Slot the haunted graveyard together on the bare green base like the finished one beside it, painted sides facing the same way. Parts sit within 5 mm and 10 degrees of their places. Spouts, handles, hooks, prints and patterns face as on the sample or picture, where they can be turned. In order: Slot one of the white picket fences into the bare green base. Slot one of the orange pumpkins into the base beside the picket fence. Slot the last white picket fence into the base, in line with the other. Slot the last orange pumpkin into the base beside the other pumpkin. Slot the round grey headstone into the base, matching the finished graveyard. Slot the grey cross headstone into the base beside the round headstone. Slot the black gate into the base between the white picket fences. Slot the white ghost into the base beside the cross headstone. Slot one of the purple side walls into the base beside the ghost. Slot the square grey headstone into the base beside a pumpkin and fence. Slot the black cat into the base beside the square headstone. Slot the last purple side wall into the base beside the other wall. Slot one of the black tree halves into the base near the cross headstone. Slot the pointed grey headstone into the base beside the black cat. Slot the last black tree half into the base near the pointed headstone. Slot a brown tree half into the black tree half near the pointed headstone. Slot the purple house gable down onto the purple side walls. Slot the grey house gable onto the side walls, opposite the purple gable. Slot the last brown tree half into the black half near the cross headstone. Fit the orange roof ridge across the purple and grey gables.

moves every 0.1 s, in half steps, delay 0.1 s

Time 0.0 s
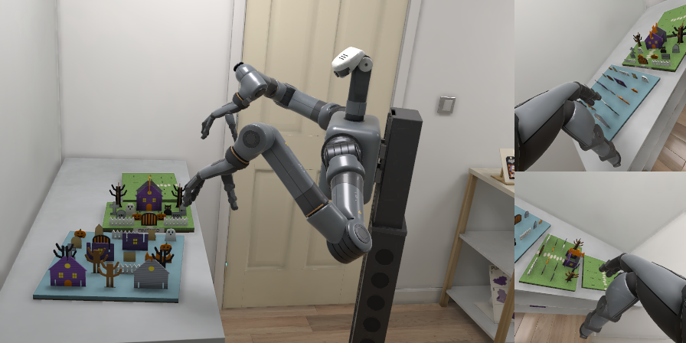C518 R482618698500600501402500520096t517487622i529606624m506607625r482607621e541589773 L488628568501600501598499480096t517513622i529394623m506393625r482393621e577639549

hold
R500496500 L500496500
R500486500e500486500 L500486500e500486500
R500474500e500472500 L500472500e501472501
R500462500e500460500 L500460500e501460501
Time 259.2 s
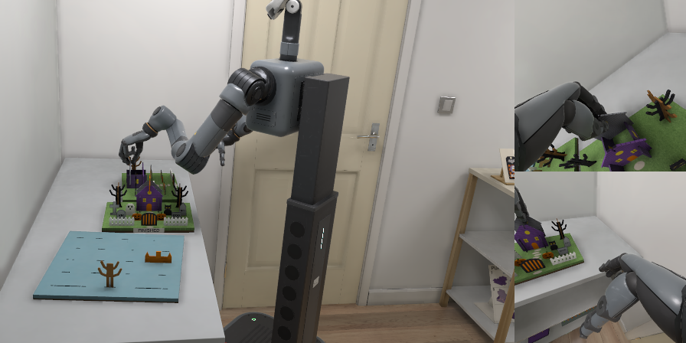C518 R470671789482585451413510549096t517487622i529606623m506607625r482607621e571590835 L395660734493600499597507524004t517464624i524443625m506443624r486457556e463627660

L500478500t500507500r500503507
L500474500r500501506
L500474500r500500504
L499474499
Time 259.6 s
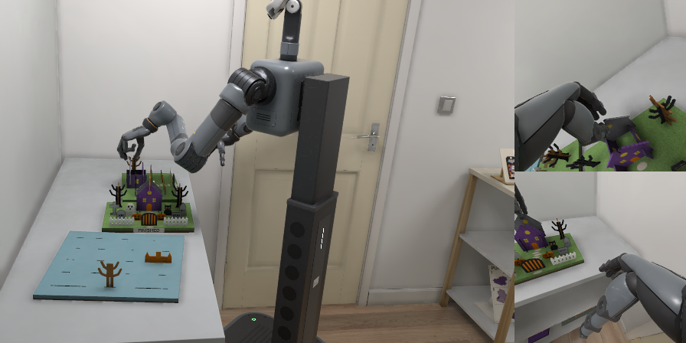C518 R470671789482585451413510549096t517487622i529606623m506607625r482607621e571590835 L395655734493600499597507524021t517472623i525435625m506435624r487460565e462626660

L492480497r500500501
L484486496r500500501
L480494494
L483500494
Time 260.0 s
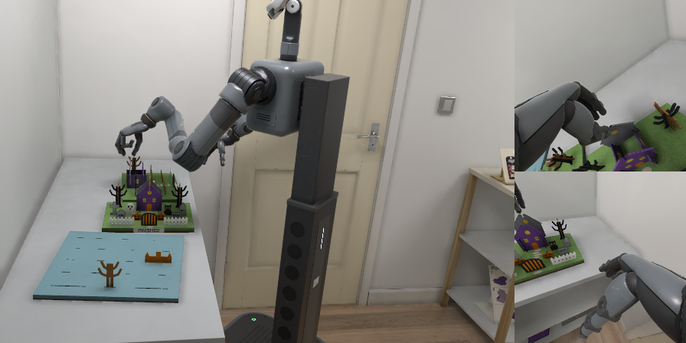C518 R470671789482585451413510549096t517487622i529606623m506607625r482607621e571590835 L392651733492600499597508524021t516472624i525435625m506435624r487460566e460625661

L490502496
hold
hold
hold
L501502501
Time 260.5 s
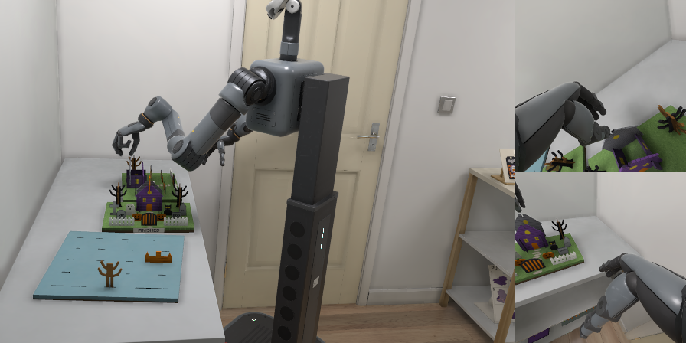C518 R470671789482585451413510549096t517487622i529606623m506607625r482607621e571590835 L391651733493600499597507524021t516472624i525435625m506435624r487460567e459625660

L501506501
L501510499
L501510499
L500510500
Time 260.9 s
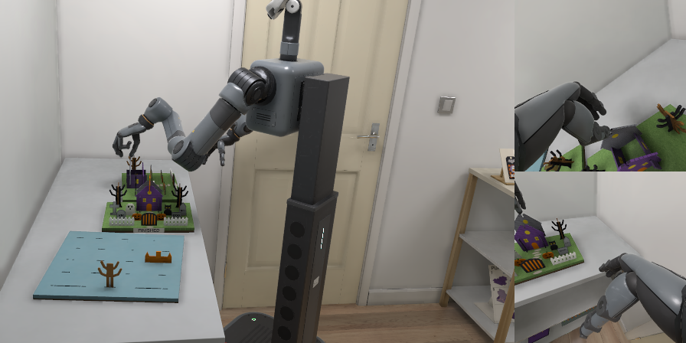C518 R470671789482585451413510549096t517487622i529606623m506607625r482607621e571590835 L391653733493600499597507524021t516472624i525435625m506435624r487460567e460625660

L500510500
L500512500
L500514500
L500514500
